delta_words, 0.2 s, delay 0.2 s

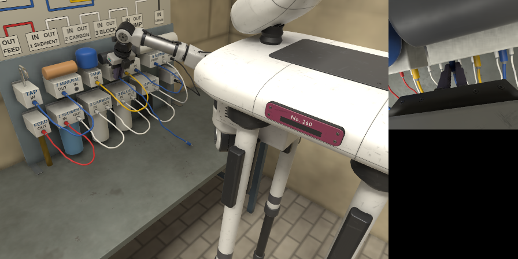R -320 517 1197, -29 92 27, 68 0 73, 12. Base. Camera 855, 2 55 83, 100 -3 0

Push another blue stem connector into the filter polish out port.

R away 1 tipaway 1 tipleft 1 close 12 B501500500
